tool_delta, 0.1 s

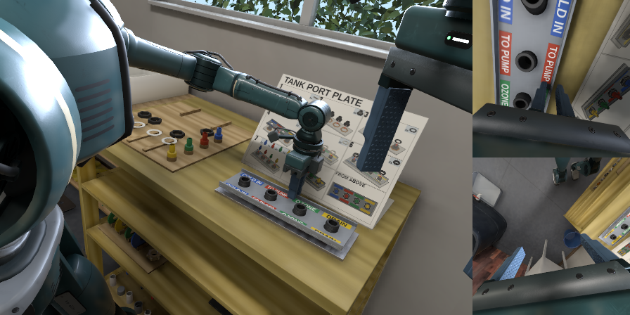R 148 116 193, 0 100 0, -21 0 98, 110. L 211 440 693, 0 100 1, 59 -1 80, 19. Base. Camera 1341, 6 46 88, 99 -13 0

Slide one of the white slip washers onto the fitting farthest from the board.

L502500481500500498500 B500500500
